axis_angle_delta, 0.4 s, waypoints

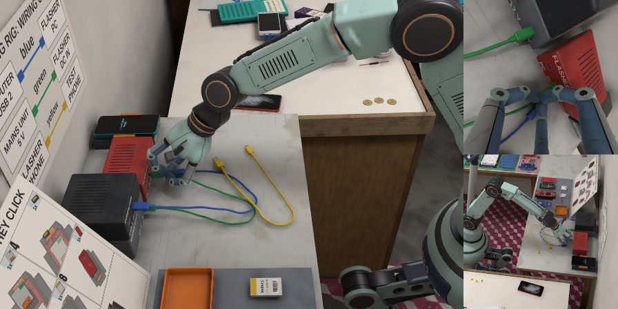R 625 -114 829, 56 0 -83, 41 -87 28, 1, tips 0 -7 132, 7 4 129, -7 6 133. Camera 497 613 1535, -1 -74 -67, -100 7 -5

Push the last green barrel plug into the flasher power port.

position: 1.4 -0.3 0.0; rotation: -0.08 -0.86 -0.51 1.1; gripper: 0.0; thumb: 0.0 1.0 -0.6; index: -0.8 -0.4 -0.6; middle: 1.3 -1.0 -1.1
